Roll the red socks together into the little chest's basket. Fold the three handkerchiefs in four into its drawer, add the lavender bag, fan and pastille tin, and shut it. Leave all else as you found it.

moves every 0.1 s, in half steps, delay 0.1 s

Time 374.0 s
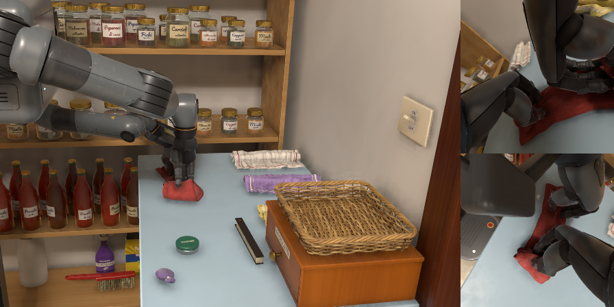C521 R470647568502577436498564577003t516540622i525559624m506560624r487554621e462564497 L466652603502600501410502456014t517469623i525439624m506437624r487443621e353603598

R500502504511500500500t502515494i499490497m500494498r500502500
R499502506513500499500t501503499i500497499m500499500r500505500
R499502506515500500500t500492501i500504500m500503500r499507499
R499502506517500501500i500503500m500502500
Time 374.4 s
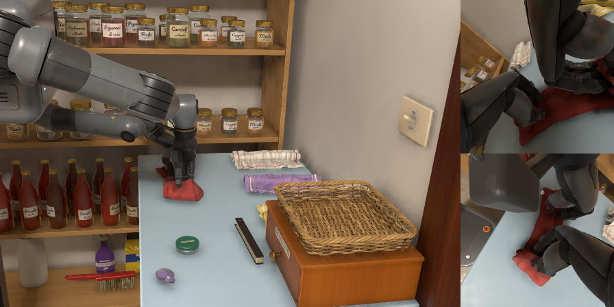C521 R470648570502582443499557582005t517538623i525559624m506560624r487557621e464564494 L466652603502600501410502456014t517469623i525439624m506437624r487443621e353603598

R499500506520500500500t500488501i501508500m500506500r499508500e513500471
R499500506522500501500t500492501i500504501m500503501r500504500
R502500505522500501500t500492500i501506500m500506500r499507500
R501500507523500502500t500498500i500502500m500502500r500503500
